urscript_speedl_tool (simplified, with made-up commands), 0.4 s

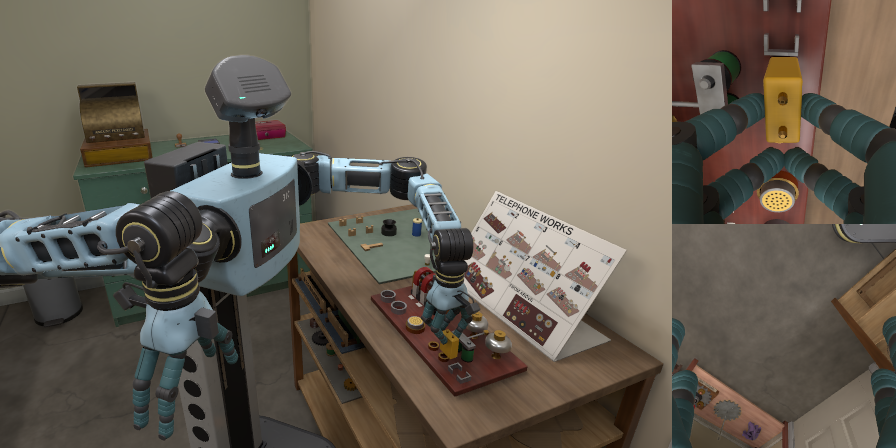R -192 424 443, 0 100 1, 38 -1 92, 112, tips 19 -66 131, 19 66 131, -19 66 131, -19 -66 131. L 239 638 822, 2 100 2, -91 3 -40, 15, tips 19 15 131, 19 -16 131, -19 -7 128, -19 7 128. Base. Camera 735, 0 41 91, 100 1 0

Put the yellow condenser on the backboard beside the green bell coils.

right: speedl(in_tool([0.001, 0.000, 0.000, 0.00, 0.00, 0.00]), a=5)
right: rq_move(0)
right: set_thumb([0.000, 0.000, 0.000])
right: set_index([0.000, 0.000, 0.000])
right: set_middle([0.000, 0.000, 0.000])
right: set_ring([0.000, 0.000, 0.000])
left: speedl(in_tool([0.059, -0.005, 0.031, 0.01, 0.00, 0.02]), a=5)
left: rq_move(255)
left: set_thumb([0.000, 0.003, 0.000])
left: set_index([0.000, -0.003, 0.000])
left: set_middle([0.000, -0.002, 0.000])
left: set_ring([0.000, 0.005, 0.000])
set_base([0.000, 0.000, 0.000])
